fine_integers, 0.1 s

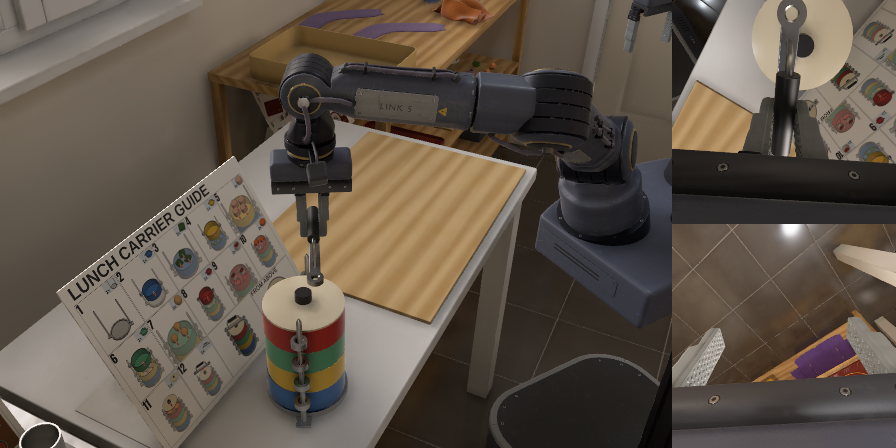R 402 -305 279, 0 0 -100, 0 100 0, 110. L 109 711 294, 1 -1 -100, 44 90 0, 17. Base. Camera -680 1099 918, 72 -39 -58, -48 -88 -1
40219,-30522,27882,2,-31398,-7,11000,10855,71132,29379,7066,30519,-79,1684,0,0,0

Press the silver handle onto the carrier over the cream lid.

40227,-30527,27880,1,-31398,-6,11000,8455,74045,28958,8304,30310,-80,765,0,-10,4
